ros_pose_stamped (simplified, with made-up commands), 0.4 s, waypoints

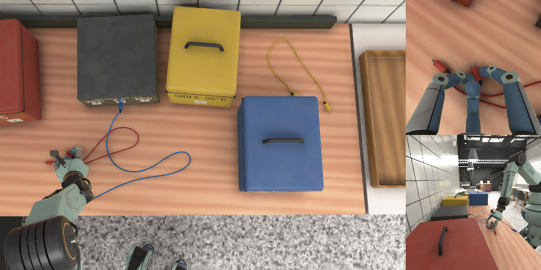R 361 418 5, 31 55 -78, 55 -77 -32, 17, tips 0 -6 136, 21 8 146, 18 -11 95. Base. Camera 414 -34 1192, 17 6 -98, 41 -91 2
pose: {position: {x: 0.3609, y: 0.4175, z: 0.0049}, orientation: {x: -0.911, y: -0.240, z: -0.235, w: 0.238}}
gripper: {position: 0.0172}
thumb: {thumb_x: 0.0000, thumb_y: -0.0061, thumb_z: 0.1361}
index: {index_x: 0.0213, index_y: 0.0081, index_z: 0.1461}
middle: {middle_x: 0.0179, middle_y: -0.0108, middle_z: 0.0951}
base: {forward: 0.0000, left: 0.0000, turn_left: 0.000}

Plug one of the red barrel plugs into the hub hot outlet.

pose: {position: {x: 0.3599, y: 0.4181, z: 0.0019}, orientation: {x: -0.912, y: -0.241, z: -0.232, w: 0.238}}
gripper: {position: 0.0012}
thumb: {thumb_x: 0.0000, thumb_y: -0.0031, thumb_z: 0.1382}
index: {index_x: 0.0126, index_y: 0.0061, index_z: 0.1442}
middle: {middle_x: 0.0178, middle_y: -0.0108, middle_z: 0.0957}
base: {forward: -0.0001, left: -0.0001, turn_left: 0.000}
